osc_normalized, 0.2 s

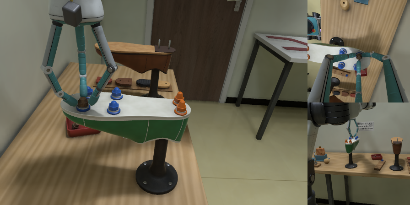R 719 -141 240, 0 0 -100, 90 -44 0, 23, tips 0 -18 199, 16 10 199, -16 9 199. Camera 663 265 477, -17 -84 -51, -98 15 9

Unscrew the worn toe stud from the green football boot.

[0.005, 0.000, -0.001, 0.001, 0.002, -0.612, 0.73, 0.000, 0.000, 0.000, 0.000, 0.000, 0.000, 0.000, 0.000, 0.000]
